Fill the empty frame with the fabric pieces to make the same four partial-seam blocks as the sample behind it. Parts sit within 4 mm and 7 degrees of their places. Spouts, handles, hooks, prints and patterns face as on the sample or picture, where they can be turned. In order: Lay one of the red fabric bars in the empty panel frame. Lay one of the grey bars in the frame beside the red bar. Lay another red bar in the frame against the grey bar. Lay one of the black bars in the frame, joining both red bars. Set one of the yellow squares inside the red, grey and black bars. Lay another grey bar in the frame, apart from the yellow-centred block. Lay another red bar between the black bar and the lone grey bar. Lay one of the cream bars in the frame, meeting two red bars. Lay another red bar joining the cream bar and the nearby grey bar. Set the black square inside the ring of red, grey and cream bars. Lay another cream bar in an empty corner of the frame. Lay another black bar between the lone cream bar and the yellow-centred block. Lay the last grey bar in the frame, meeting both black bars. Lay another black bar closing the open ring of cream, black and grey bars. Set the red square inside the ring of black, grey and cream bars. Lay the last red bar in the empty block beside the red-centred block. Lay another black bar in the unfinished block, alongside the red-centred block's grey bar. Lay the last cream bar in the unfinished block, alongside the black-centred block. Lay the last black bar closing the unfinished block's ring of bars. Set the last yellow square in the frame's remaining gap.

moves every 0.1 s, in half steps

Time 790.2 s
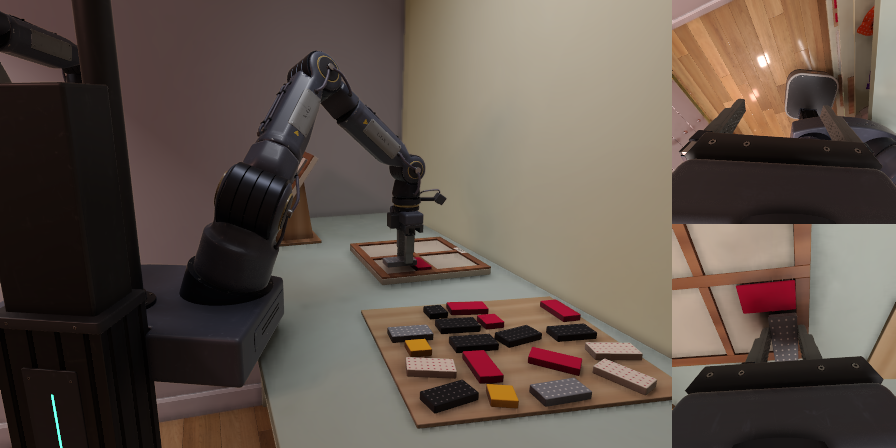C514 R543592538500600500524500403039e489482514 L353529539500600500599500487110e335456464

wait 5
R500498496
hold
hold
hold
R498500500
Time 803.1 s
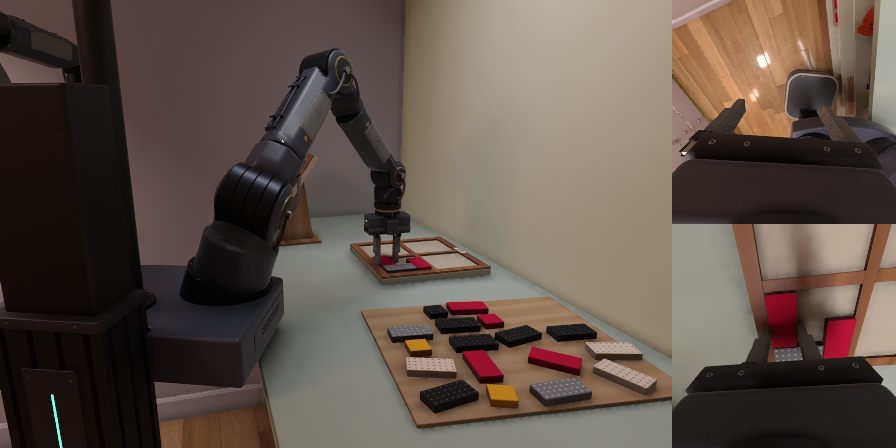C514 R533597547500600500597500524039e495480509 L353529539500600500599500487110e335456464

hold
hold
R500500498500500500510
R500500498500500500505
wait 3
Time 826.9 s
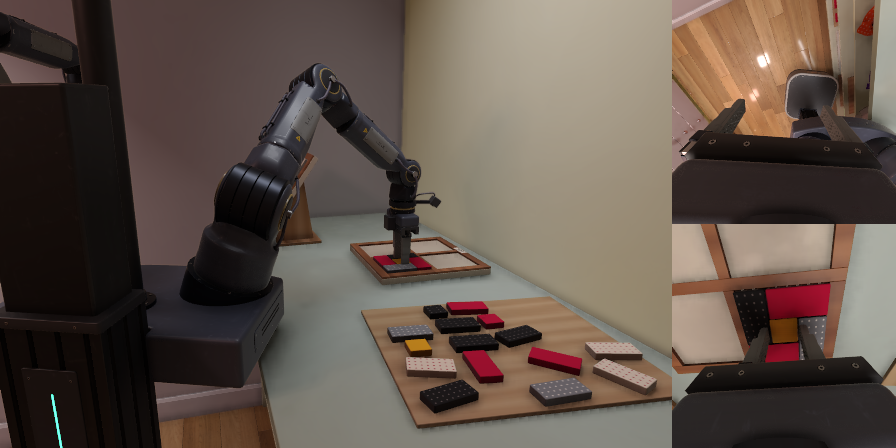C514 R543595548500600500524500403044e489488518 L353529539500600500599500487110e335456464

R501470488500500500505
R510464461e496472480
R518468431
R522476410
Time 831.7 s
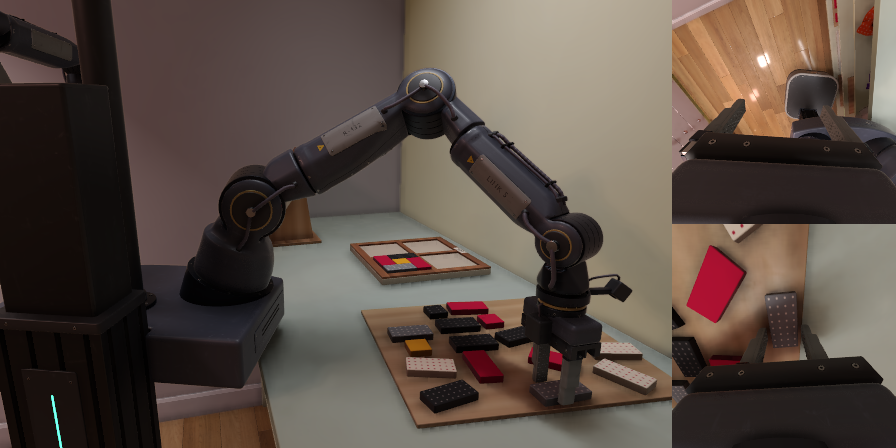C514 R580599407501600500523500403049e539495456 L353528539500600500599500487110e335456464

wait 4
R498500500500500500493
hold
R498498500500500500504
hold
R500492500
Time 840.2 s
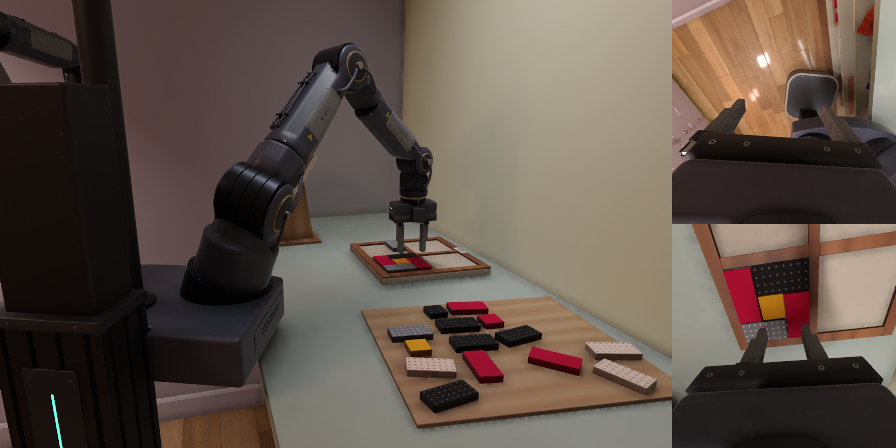C514 R548587542500600501598500521049e502478502 L353529539500600500599500487110e335456464

R510498386
R510500386500502500500
R510498390500502500500e507474448
R510498386500504500500
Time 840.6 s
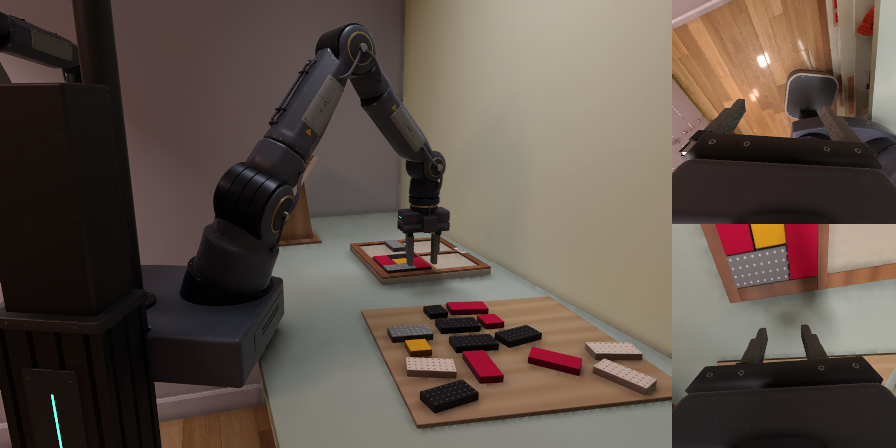C514 R551587518500600500598500518049e505471490 L353529539500600500599500487110e335456464

R510498388498504500500
R510498386498504500500
R510498388
R510498386500504500500
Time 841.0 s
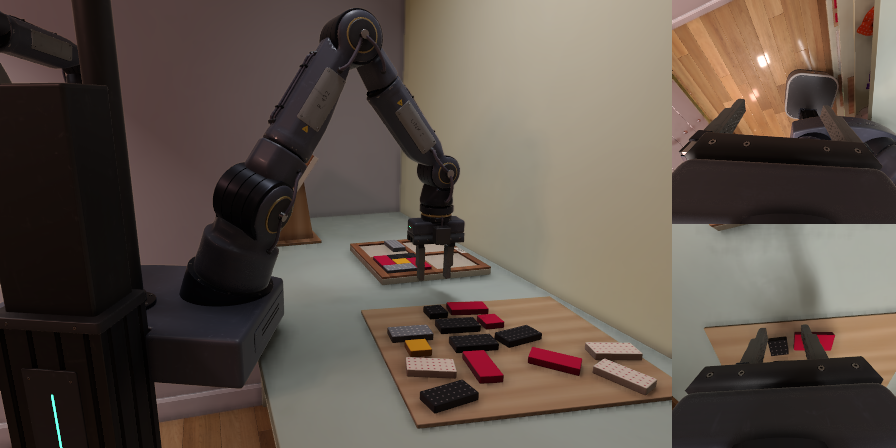C514 R553587491500600500599500516049e507467478 L353528539500600500599500487110e335456464

R510500388
R510500388500504500500
R510498386
R510498388500502500500
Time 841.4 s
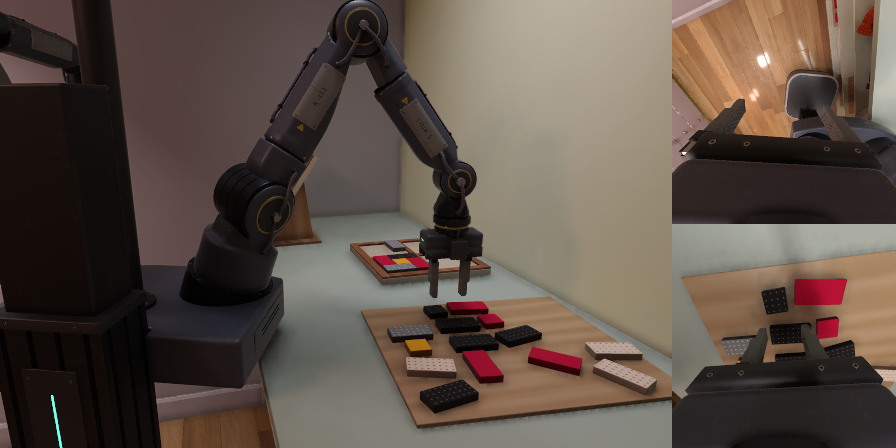C514 R555587467500600501599500514049e509465468 L353528539500600500599500487110e335456464

R510498386498504500500
R510498386
R510500390500502500500e520510480
R510502390500504500500
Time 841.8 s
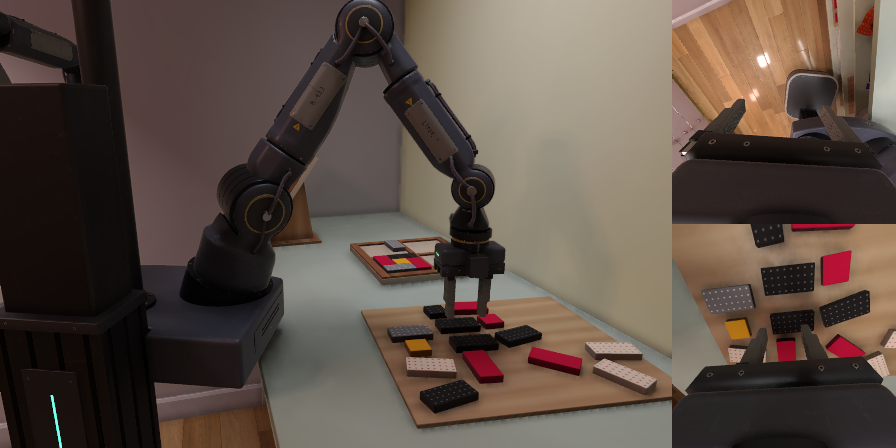C514 R558587447500600500599500511049e512467461 L353528539500600500599500487110e335456464

R510506390
R509512402
R508520414
R505524444
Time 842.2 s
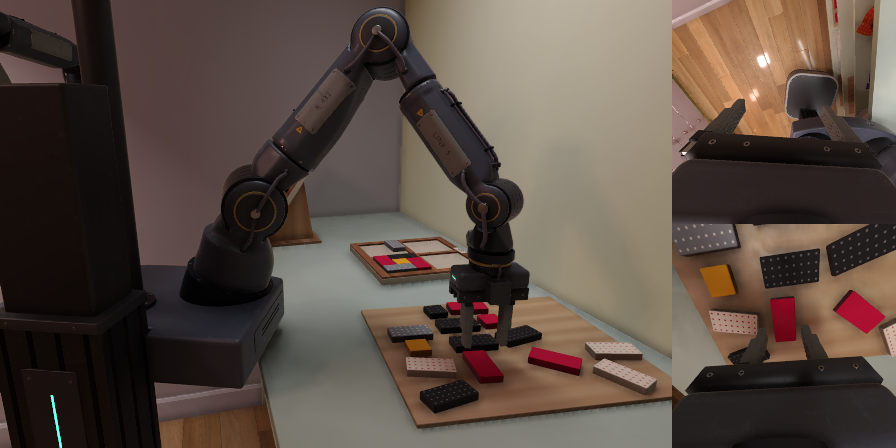C514 R560591424500600500599500510049e520472456 L353528539500600500599500487110e335456464

R501522472
R499512492
hold
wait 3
R500498502
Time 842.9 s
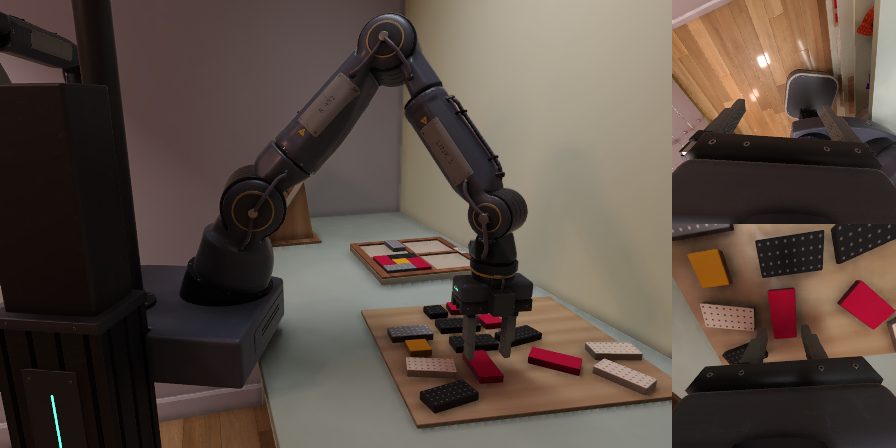C514 R560593422500600500599500510049e522474455 L353528539500600500599500487110e335456464

hold
hold
R498500500
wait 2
R498510500
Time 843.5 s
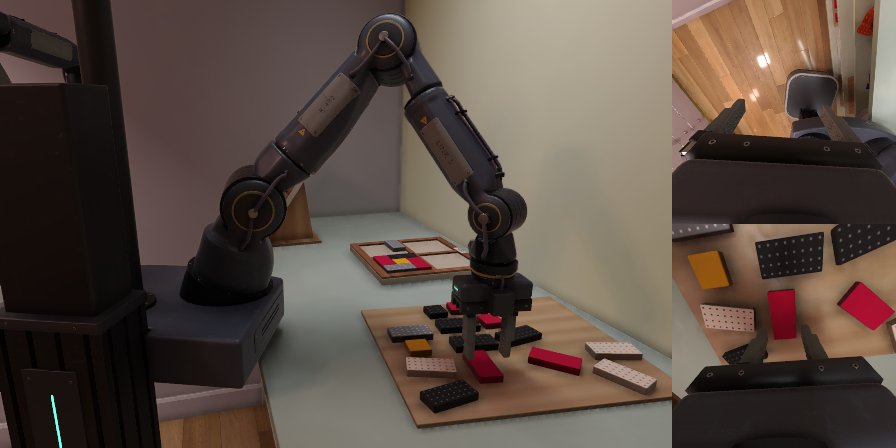C514 R560593422500600500599500510049e522474455 L353528539500600500599500487110e335456464

R498522500500502500500
R498526500
R498520500
R498512500
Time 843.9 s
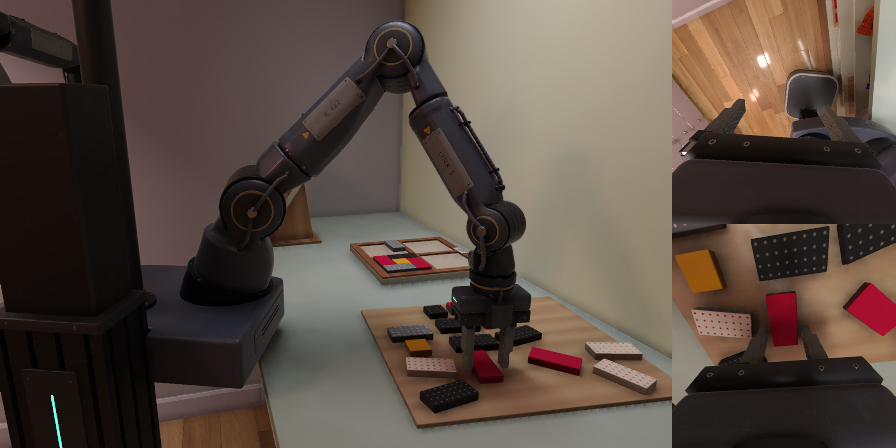C514 R560598422500600500600500509049e525477454 L353528539500600500599500487110e335456464

R498508500500500500485
hold
R500502498
hold
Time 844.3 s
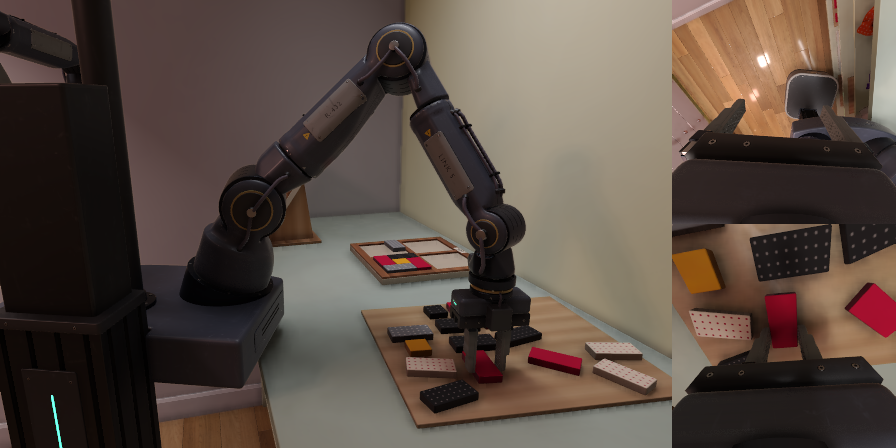C514 R560599422500600500600500509039e526478454 L353528539500600500599500487110e335456464

hold
hold
R500500500500500500493
hold
R500500500500500498504
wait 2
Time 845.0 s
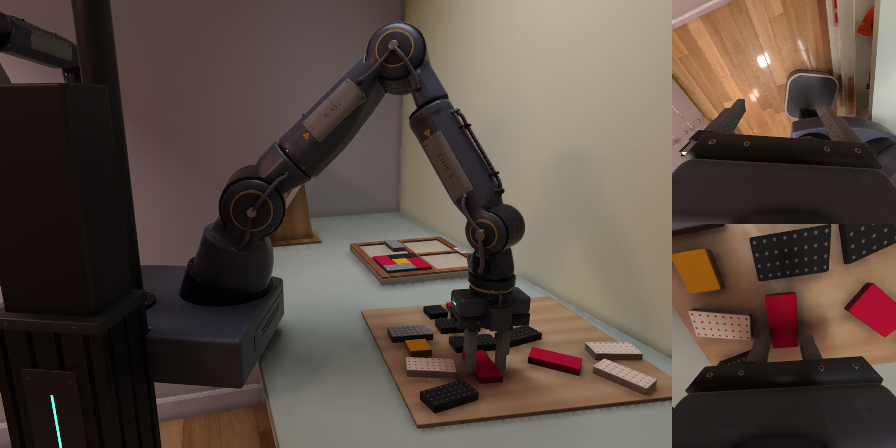C514 R560599422500600500600500509039e526478454 L353528539500600500599500487110e335456464

R498484500
R498466504500500500500
R496446524500504500500
R491436549500508500500
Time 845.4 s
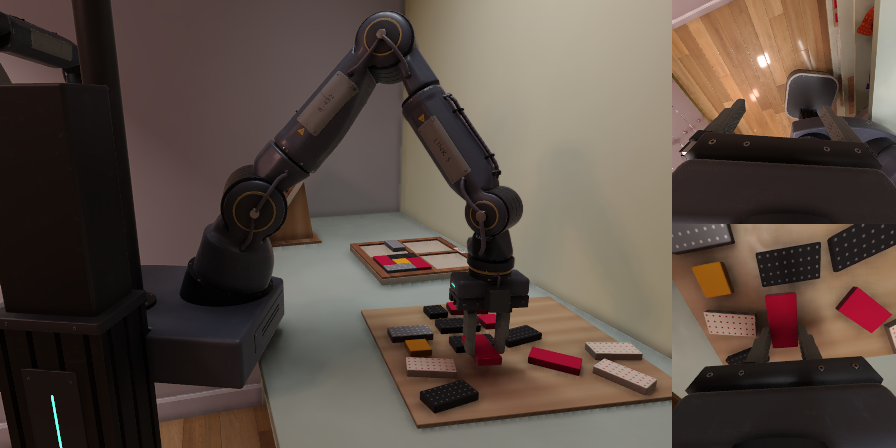C514 R560591426501600500600499507039e521473455 L353528539500600500599500487110e335456464

R487448577500518500500
R483470597500526502500
R482486609500532502500
R484496613502534500500
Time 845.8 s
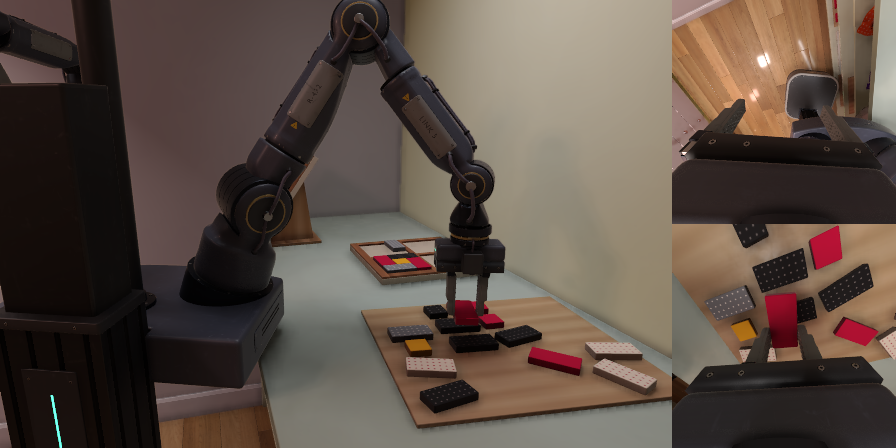C514 R556585447500600499599500488039e511465461 L353528539500600500599500487110e335456464

R484498611502534500500e479490536
R482500613500534500500
R482500613500534500500
R484498613502534500500
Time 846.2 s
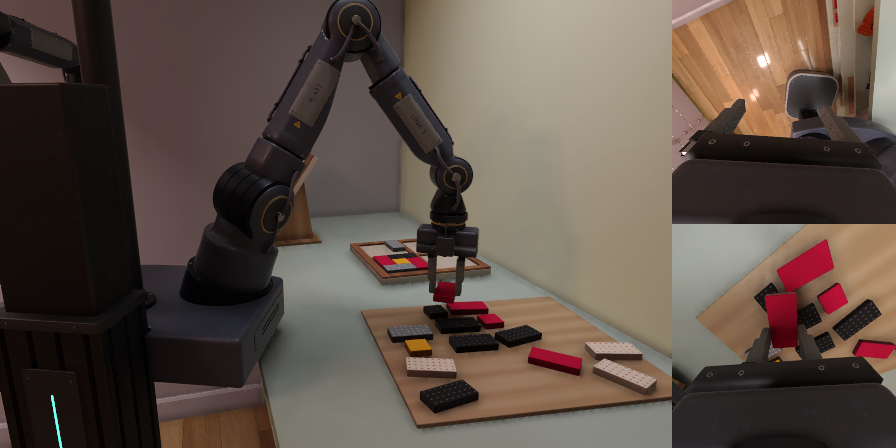C514 R553585471500600499593499464039e506464469 L353529539500600500599500487110e335456464

R484498613502534500500
R484500613502534500500
R482500613500534500500
R482498609500534500500e476514566
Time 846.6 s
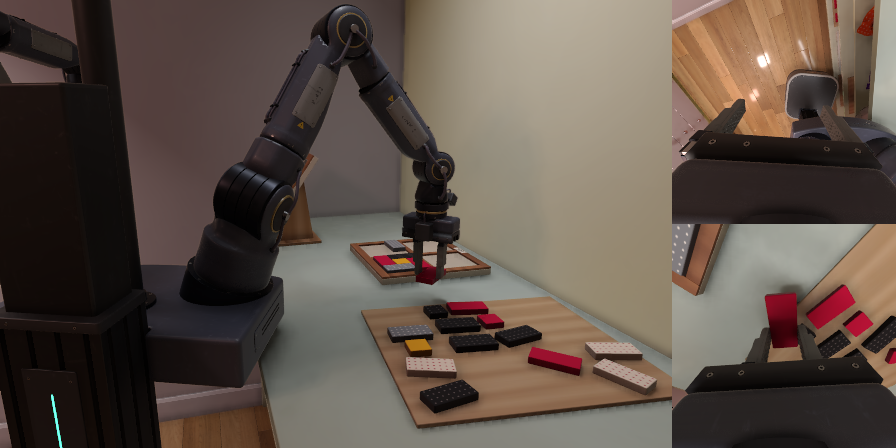C514 R549585496500600499581499442039e503465481 L353528539500600500599500487110e335456464

R484498611502534500500e472518570
R484498611502534500500
R484498611502534500500
R482498611502532500500
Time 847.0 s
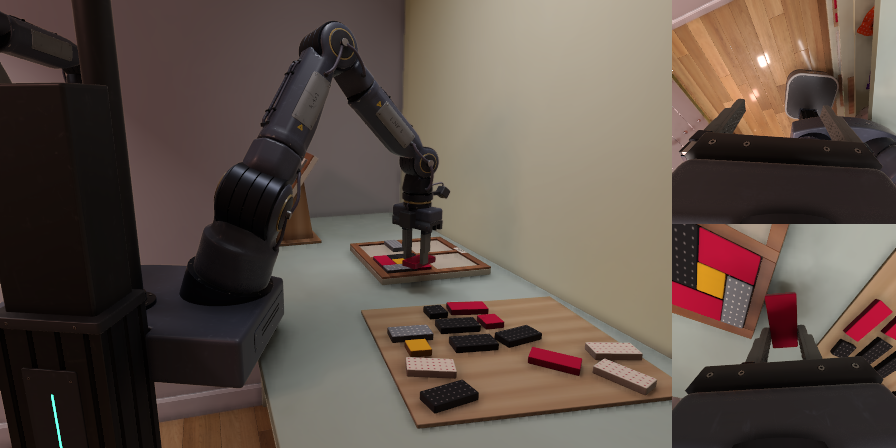C514 R546585520500600500564500423039e497470496 L353529539500600500599500487110e335456464

R482500611502532500500
R484500609500532500500
R484498609500534500500
R484500611502534500500
